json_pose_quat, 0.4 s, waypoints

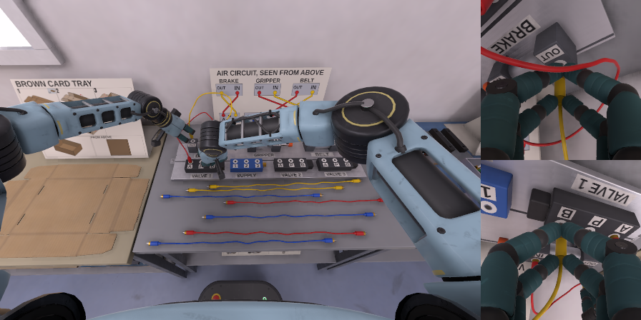R 536 99 93, 42 16 -90, -36 93 -1, 0, tips 19 -6 130, 19 7 130, -19 9 131, -19 -10 131. L 637 207 102, 36 -25 -90, 56 83 0, 0, tips 19 9 130, 19 -5 129, -19 -10 131, -19 9 130. Base. Head 0 53. Camera 129 2 623, 60 0 -80, 0 -100 0
{"right": {"position": [0.536, 0.099, 0.093], "rotation": [0.225, -0.180, 0.957, 0.039], "gripper": 0.000, "thumb": [0.019, -0.006, 0.130], "index": [0.019, 0.007, 0.130], "middle": [-0.019, 0.009, 0.131], "ring": [-0.019, -0.010, 0.131]}, "left": {"position": [0.637, 0.207, 0.102], "rotation": [0.216, 0.287, 0.931, -0.067], "gripper": 0.000, "thumb": [0.019, 0.009, 0.130], "index": [0.019, -0.005, 0.129], "middle": [-0.019, -0.010, 0.131], "ring": [-0.019, 0.009, 0.130]}, "base": [0.000, 0.000, 0.000], "head": [0.001, 0.925]}

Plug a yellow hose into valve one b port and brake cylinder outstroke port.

{"right": {"position": [0.535, 0.099, 0.077], "rotation": [0.240, -0.180, 0.953, 0.035], "thumb": [0.019, -0.004, 0.130], "index": [0.019, 0.003, 0.128], "middle": [-0.019, 0.003, 0.129], "ring": [-0.019, -0.002, 0.128]}, "left": {"position": [0.637, 0.208, 0.086], "rotation": [0.226, 0.286, 0.928, -0.072], "thumb": [0.019, 0.008, 0.130], "index": [0.019, -0.002, 0.128], "middle": [-0.019, -0.006, 0.129], "ring": [-0.019, 0.005, 0.129]}, "head": [0.003, 0.923]}
